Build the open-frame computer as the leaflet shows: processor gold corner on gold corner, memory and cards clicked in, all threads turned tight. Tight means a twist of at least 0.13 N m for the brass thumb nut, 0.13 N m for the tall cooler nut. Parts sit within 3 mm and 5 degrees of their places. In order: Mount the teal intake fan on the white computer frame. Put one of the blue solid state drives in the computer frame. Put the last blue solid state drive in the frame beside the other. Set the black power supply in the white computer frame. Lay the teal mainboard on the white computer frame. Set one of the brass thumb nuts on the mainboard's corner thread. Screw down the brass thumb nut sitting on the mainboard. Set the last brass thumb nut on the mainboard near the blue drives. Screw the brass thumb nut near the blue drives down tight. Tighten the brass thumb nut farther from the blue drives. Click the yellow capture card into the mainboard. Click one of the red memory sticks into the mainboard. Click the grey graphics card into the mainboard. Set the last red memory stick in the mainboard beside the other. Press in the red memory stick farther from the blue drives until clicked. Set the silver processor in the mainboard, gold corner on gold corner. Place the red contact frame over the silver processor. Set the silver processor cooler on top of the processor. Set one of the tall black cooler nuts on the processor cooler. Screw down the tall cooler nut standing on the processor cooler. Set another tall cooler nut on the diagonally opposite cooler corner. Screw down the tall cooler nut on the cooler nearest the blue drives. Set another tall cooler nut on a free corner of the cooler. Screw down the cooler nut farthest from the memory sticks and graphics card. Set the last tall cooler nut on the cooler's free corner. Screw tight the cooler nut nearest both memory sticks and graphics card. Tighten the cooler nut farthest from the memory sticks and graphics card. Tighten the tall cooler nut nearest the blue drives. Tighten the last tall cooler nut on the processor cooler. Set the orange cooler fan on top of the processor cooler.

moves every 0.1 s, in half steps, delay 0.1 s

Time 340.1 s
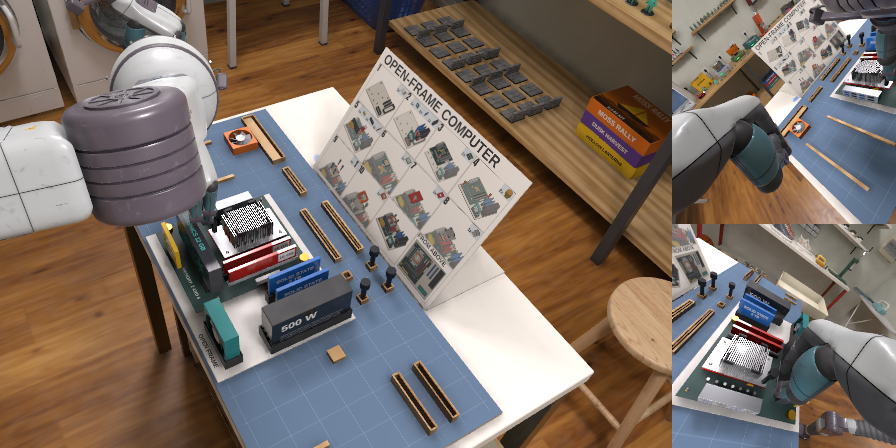C548 R456705434501600499537499407007t521537654i524574654m509554593e460603360 L426686509499600501400499490000t530446600i526440654m508446593e293603539

R511500518t502503499
R519502522t505504499
R528502511t506504499i500501500
R529502493t506505499
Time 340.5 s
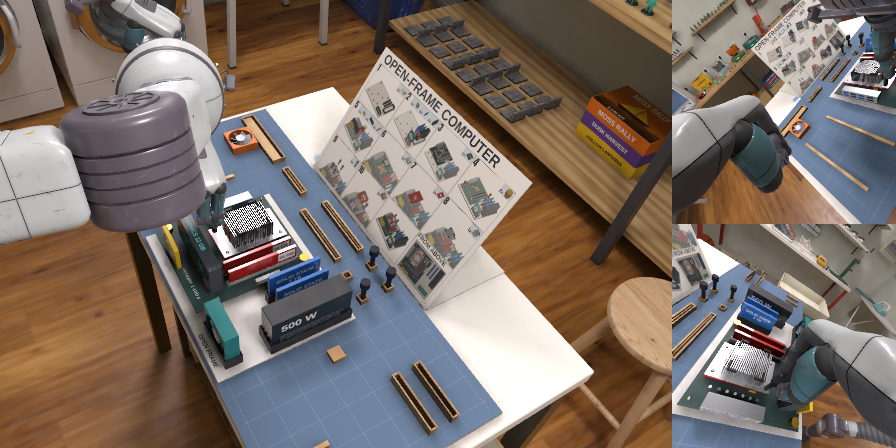C548 R460705435500600499537499407012t518533654i523578655m509554593e460603360 L425686509499600501400499490000t530446600i526440654m508446593e293603539

R522500491t505507499
R510500514t503510498
R495500539t501510498
R477500548t499505499
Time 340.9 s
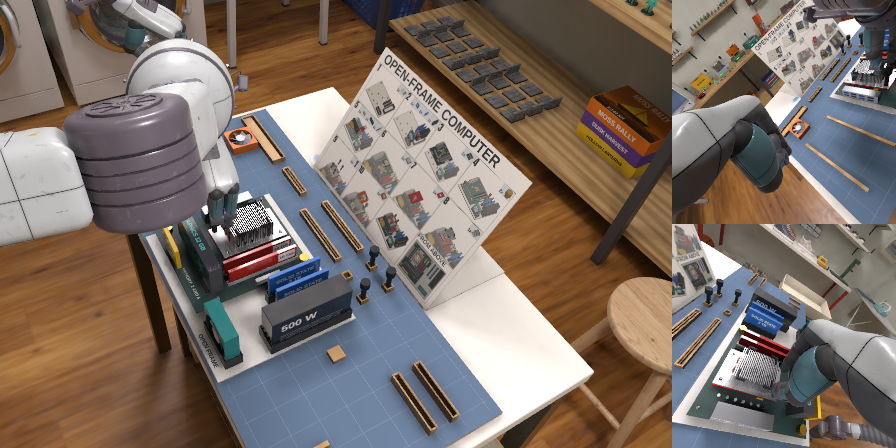C548 R464705436500600499536500407007t525539653i523578655m509554593e459604362 L426686508499600501400499491000t530446600i526440654m508446593e294603539

R471500536t497498501
R479500506
R485500486t498497501
R478502481t499498500i499495499e503492489
